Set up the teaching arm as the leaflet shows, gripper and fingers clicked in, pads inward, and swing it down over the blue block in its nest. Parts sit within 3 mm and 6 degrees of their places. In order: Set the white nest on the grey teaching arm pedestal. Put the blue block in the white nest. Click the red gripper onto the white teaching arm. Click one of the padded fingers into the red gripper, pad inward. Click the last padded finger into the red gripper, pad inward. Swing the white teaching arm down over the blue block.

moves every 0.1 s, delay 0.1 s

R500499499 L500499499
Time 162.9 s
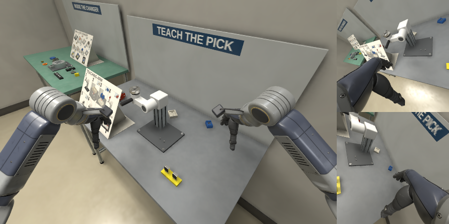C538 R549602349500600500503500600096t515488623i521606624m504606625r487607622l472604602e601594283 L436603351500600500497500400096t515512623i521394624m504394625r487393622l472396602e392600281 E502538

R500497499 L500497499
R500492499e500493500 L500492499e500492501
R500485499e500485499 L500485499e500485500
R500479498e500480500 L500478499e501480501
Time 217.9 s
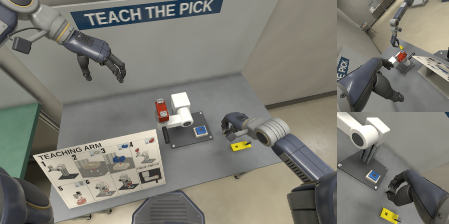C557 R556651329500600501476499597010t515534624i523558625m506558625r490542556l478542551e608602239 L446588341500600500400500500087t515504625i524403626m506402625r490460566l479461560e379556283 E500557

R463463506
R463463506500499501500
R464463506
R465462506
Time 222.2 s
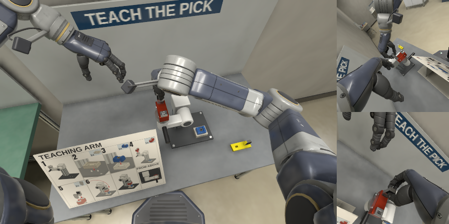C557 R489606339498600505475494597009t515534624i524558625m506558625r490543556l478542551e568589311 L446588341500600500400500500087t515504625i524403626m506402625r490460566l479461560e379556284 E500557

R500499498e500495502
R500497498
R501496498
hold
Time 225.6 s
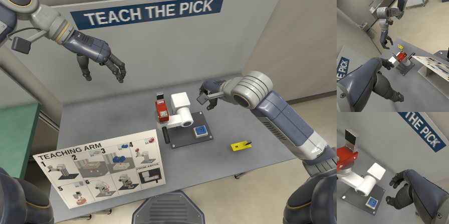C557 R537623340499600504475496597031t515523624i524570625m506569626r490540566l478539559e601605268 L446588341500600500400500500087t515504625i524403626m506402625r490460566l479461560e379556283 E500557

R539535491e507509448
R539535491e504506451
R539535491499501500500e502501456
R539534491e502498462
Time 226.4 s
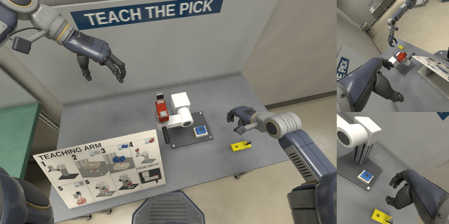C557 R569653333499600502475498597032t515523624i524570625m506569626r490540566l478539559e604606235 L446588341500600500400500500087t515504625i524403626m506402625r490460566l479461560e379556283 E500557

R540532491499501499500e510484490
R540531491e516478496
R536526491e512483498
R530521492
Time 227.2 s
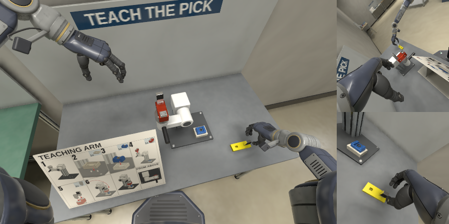C557 R596673327500600501476499597032t515523624i524570625m506569626r490540566l478539559e610597229 L446588341500600500400500500087t515504625i524403626m506402625r490460566l479461560e379556283 E500557

hold
R499499499499500500500
hold
hold
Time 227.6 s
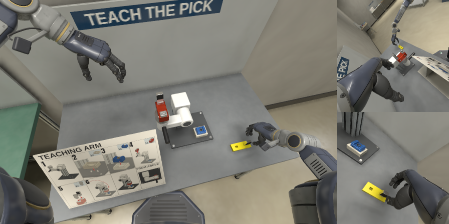C557 R595673327500600500476500597032t515523624i524570625m506569626r490540566l478539559e610597229 L446588341500600500400500500087t515504625i524403626m506402625r490460566l479461560e379556283 E500557

hold
hold
R499500499
R498500499
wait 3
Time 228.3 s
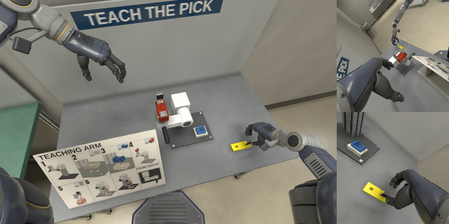C557 R595673327500600500476500597032t515523624i524570625m506569626r490540566l478539559e610597229 L446588341500600500400500500087t515504625i524403626m506402625r490460566l479461560e379556283 E500557

R500506499
R501513500
R501519500
R500521499
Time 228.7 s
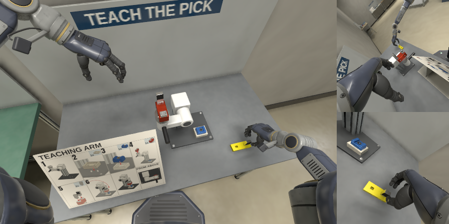C557 R595679327500600500476500597032t515523624i524570625m506569626r490540566l478539559e608599231 L446588341500600500400500500087t515504625i524403626m506402625r490460566l479461560e379556283 E500557

R500516499
R501509499
R500504499
hold
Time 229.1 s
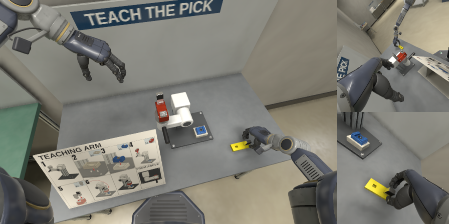C557 R595684327500600500476500597032t515523624i524570625m506569626r490540566l478539559e607601231 L446588341500600500400500500087t515504625i524403626m506402625r490460566l479461560e379556283 E500557

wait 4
R501499500
hold
hold
hold
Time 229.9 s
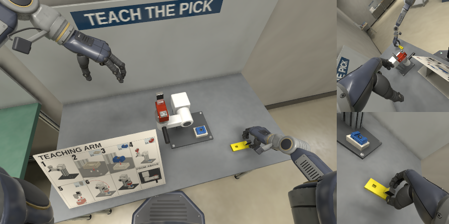C557 R596684328500600500476500597032t515523624i524570625m506569626r490540566l478539559e607601232 L446588341500600500400500500087t515504625i524403626m506402625r490460566l479461560e379556283 E500557

Rt500505500i500496500m500494500
hold
Rt500505500i500496500m500494500
Rt500504500i500495500m500494500
Rt500504500m500494500
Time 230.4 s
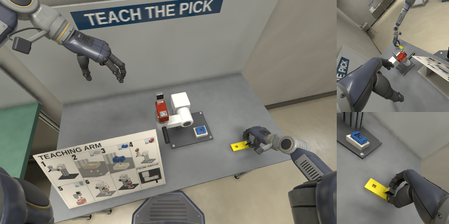C557 R596684328500600500476500597020t516529624i524565625m506562626r490540566l478539559e607601232 L446588341500600500400500500087t515504625i524403626m506402625r490460566l479461560e379556283 E500557

Ri500495500m500494499
Rt499504500i500495500m500494499
Rt499499500i500495500m500499500
Ri500495500
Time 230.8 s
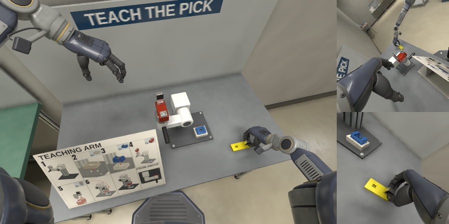C557 R596684328500600500476500597013t515531625i524559625m506557626r490540566l478539559e607601232 L446588341500600500400500500087t515504625i524403626m506402625r490460566l479461560e379556283 E500557

Ri500495500
Ri500494500
Rt501509498i499498499m500496498r500501500
Rt502516496i499496498m500493497r500501498l501500498
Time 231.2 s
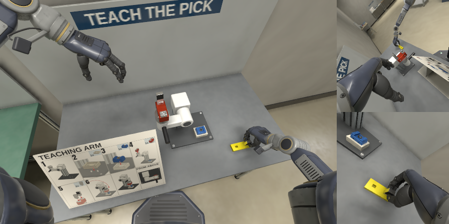C557 R596684328500600500476500597012t515529625i524556626m506557625r490540566l478539559e607601232 L446588341500600500400500500087t515504625i524403626m506402625r490460566l479461560e379556283 E500557

Rt502522493i498494496m500491496r500500497
Rt502519494i498491496r500500497l501501497
Ri498490496m499490496r500500497
Rr500500497l500500498
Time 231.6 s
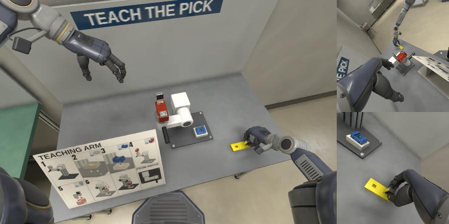C557 R596684328500600500476500597010t515532624i523557625m507557625r490540562l479540556e607601232 L446588341500600500400500500087t515504625i524403626m506402625r490460566l479461560e379556283 E500557

Rr500500497l500500498
hold
R500496499r500500497l500501498
R500490499
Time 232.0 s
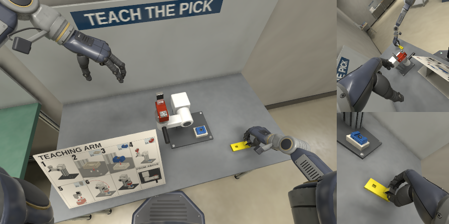C557 R596683328500600500476500597009t515532624i524557625m506556625r490540559l479540554e607601232 L446588341500600500400500500087t515504625i524403626m506402625r490460566l479461560e379556283 E500557

R499486499500499500500
R497487499500497500500r500501498l500501498
R494486498501494500500
R489481498501488500500e510487503
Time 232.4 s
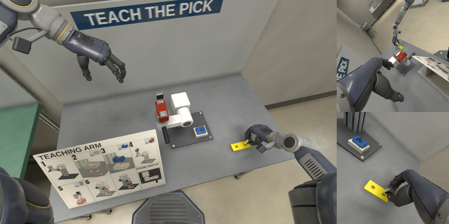C557 R594677327500600500471500596009t515532624i524557625m506556626r490541557l478542552e609599230 L446588341500600500400500500087t515504625i524403626m506402625r490460566l479461560e379556283 E500557

R485477498500482500500r499501499l500500499
R481474498500476500500
R477473498500473500500
R476473498500471500500r500502500
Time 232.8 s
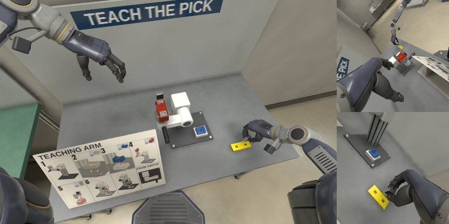C557 R586666327500600501441500581009t515532624i524557625m506556626r490542556l478542551e614592234 L446588341500600500400500500087t515504625i524403626m506402625r490460566l479461560e379556283 E500557

R475474497500471500500
R475473497500471500500e509487523
R475473497500471500500e508486526
R475472497500471500500e506487528
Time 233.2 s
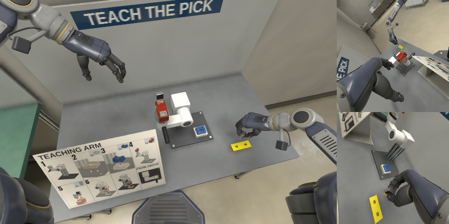C557 R575655326501600501411500546009t515532624i524557625m506556626r490543556l478542551e617587243 L446588341500600500400500500087t515504625i524403626m506402625r490460566l479461560e379556283 E500557

R475472497500471500500e505487530
R474472496500471500500e504486532
R473471496500472500500e501487534
R473470496500472500500e499486536
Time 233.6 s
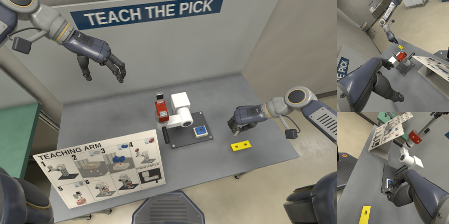C557 R564642325500600502400500503009t515532624i524557625m506556626r490543556l478542551e619581256 L446588341500600500400500500087t515504625i524403626m506402625r490460566l479461560e379556283 E500557

R473469495500471501500e497483538
R472468495500471501500
R470467495500471500500
R469465494500471500500
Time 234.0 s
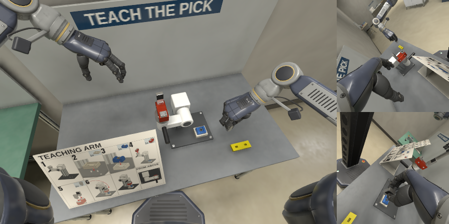C557 R551628323499600502409500459009t515532624i524557625m506556626r490543556l478542551e616573273 L446588341500600500400500500087t515504625i524403626m506402625r490460566l479461560e379556283 E500557

R468464493500472500500e483480543
R466464493500472500500e479477544
R463465494500472500500
R461467495499472500500
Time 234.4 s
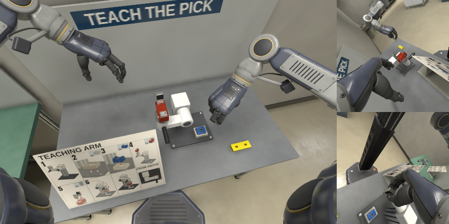C557 R536612320498600502435500424009t515532624i524557625m506556626r490543556l478542551e607564292 L446588341500600500400500500087t515504625i524403626m506402625r490460566l479461560e379556283 E500557

R458471497499471500500e459483545
R456476499500471500500e450484544
R455482501500472500500e446480539
R453487504500472501500e441478533
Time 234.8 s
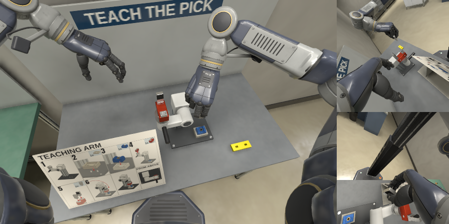C557 R519602320498600500470500405009t515532624i524557625m506556626r490543556l478542551e593559306 L446588341500600500400500500087t515504625i524403626m506402625r490460566l479461560e379556283 E500557

R453492506500472501500e436478527 L500500498
R455497507501474500500e434481520
R461501506501478500500e441486512
R471504504500483500500e455490505
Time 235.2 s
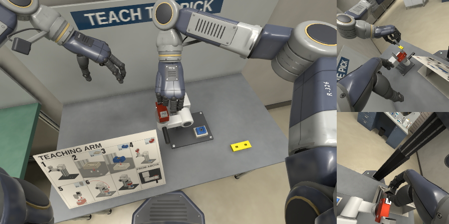C557 R497600323498600499514499401009t515532624i524557625m506556626r490543556l478542551e559548319 L446588341500600500400500500087t515504625i524403626m506402625r490460566l479461560e379556283 E500557

R483505503501489501500t501518494i498491497m499490495e471494502
R493504502501495501500
R499503500
hold
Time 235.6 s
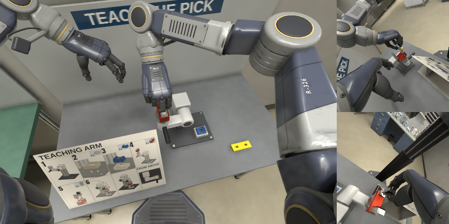C557 R492601325497600499525500403009t515532624i523557625m505556625r490543556l478542551e551547320 L446588341500600500400500500087t515504625i524403626m506402625r490460566l479461560e379556283 E500557

hold
hold
hold
hold
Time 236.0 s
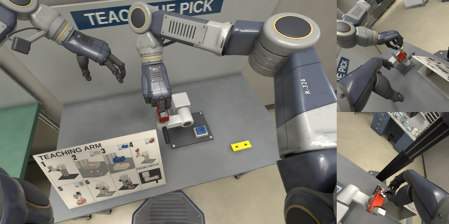C557 R491602325497600499524500403009t515532624i523557625m505556625r490543556l478542551e551547320 L446588341500600500400500500087t515504625i524403626m506402625r490460566l479461560e379556283 E500557

R502499498
R503499498
hold
hold
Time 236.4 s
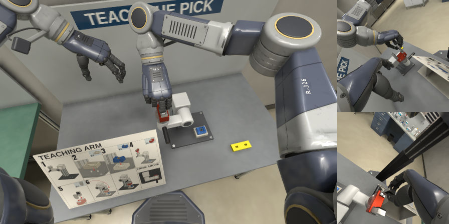C557 R492601324497600499524500403009t515532624i523557625m505556625r490543556l478542551e552547320 L446588341500600500400500500087t515504625i524403626m506402625r490460566l479461560e379556283 E500557

hold
R501501499500499499500
R502503499500497499500
R502504499500497499500
R501504499
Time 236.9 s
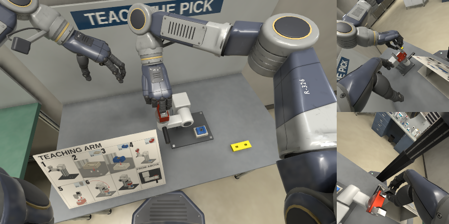C557 R492602324498600499527500404009t515532624i523557625m505556625r490543556l478542551e551547320 L446588341500600500400500500087t515504625i524403626m506402625r490460566l479461560e379556283 E500557

R501505498t500518494
R502505498
R502505499
R501505499
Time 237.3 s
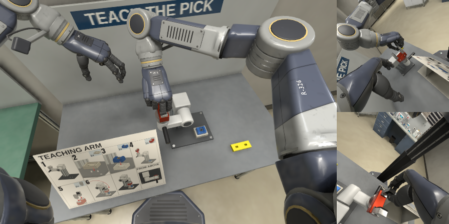C557 R492605324499600499527499404009t515532624i523557625m505556625r490543556l478542551e551549320 L446588341500600500400500500087t515504625i524403626m506402625r490460566l479461560e379556283 E500557

R501503499
R501501499
hold
hold
R501502499t501524491i498488495m500487493
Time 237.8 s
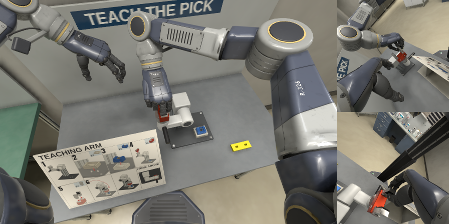C557 R492606325499600499527499404009t515532624i523557625m505556625r490543556l478542551e550549320 L446588341500600500400500500087t515504625i524403626m506402625r490460566l479461560e379556283 E500557

R501503498t501526490i498487495
R501505498
R501507499m499487493
R501509499
R502510499
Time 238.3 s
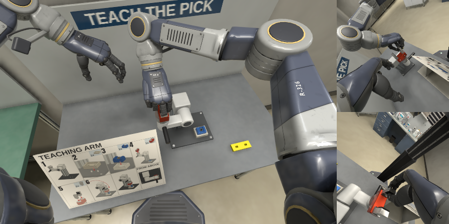C557 R492606325499600499527500404009t515532624i524556625m507556625r490543556l478542551e550550321 L446588341500600500400500500087t515504625i524403626m506402625r490460566l479461560e379556283 E500557

Rt503527489m498488494e499501500
hold
hold
R501503499
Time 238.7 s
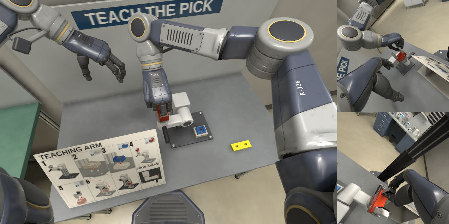C557 R492607325499600499527500404009t515532624i523555625m506555624r490543556l478542551e550549321 L446588341500600500400500500087t515504625i524403626m506402625r490460566l479461560e379556283 E500557

R501498499
R501496499
R501495499
hold
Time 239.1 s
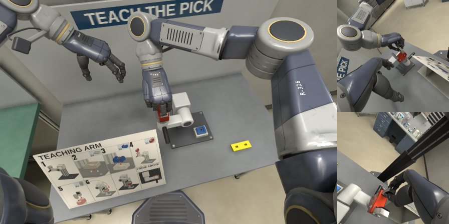C557 R492606324499600499527499404009t515532624i524556625m506556625r490543556l478542551e550549320 L446588341500600500400500500087t515504625i524403626m506402625r490460566l479461560e379556283 E500557

hold
R501498499t502520493i498490496m500490495
R501500499t501507499i499497499m500496499
Rt500499500i500501500m500501500
R501499499t500498500i500502500m499502500
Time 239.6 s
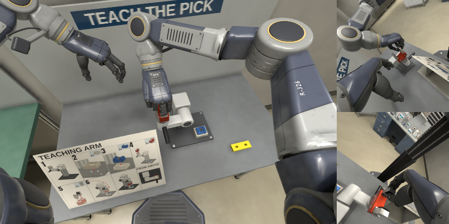C557 R492606324499600499527499404011t515531625i523557626m506557626r490543556l478542551e550549320 L446588341500600500400500500087t515504625i524403626m506402625r490460566l479461560e379556283 E500557

R501499499t500497500i500503500m499503500
R501498499t500496500i500504500m500504500
Rt500494500i500510500m500510500r500498503l501498504
Rt500497500i500508500m500508500r500499503l500499503
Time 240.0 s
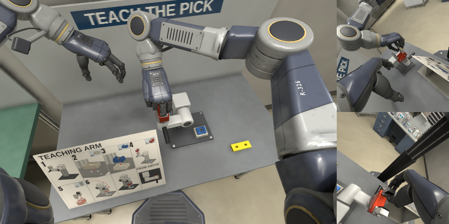C557 R492605324499600499527499404021t515527624i524562626m506562626r490543557l478541551e550549320 L446588341500600500400500500087t515504625i524403626m506402625r490460566l479461560e379556283 E500557

R502500498m500506500r500498506l501498506
Rr500499503
R501499499r500500502l500500503 Lt500497500i500502500m500504500
R501494499r500500502l500500502 Lt500490500i500510500m500512500
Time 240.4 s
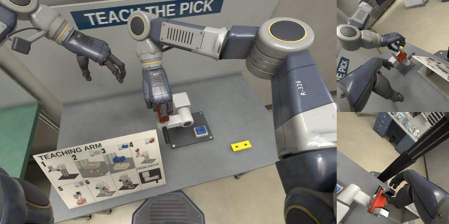C557 R492605324499600499527499404028t515525624i524568626m506568626r490541562l479539557e550549320 L446588341500600500400500500086t515504625i524403626m506403625r490460566l479461560e379556283 E500557

R501489499l500500502 Lt500490500
R503488499500501500500r500500502 Lt500491500i500509500m500512500
R505488500500503500500r500500502e504493499 L502499498t500491500i500509500m500512500
R510486504500508500500e511491498 L505501494501500501500t500491500i500509500m500512500
